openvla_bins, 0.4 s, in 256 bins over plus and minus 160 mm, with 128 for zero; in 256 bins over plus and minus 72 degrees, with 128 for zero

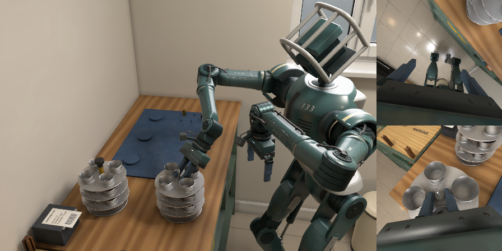R -29 185 1394, -55 83 8, -54 -42 73, 27. L 235 139 1289, 4 86 51, -30 -48 82, 110. Base. Camera 1021, -4 -86 -51

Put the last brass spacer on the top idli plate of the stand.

144 98 130 128 129 129 62 128 128 128 128 128 128 255 128 128 128
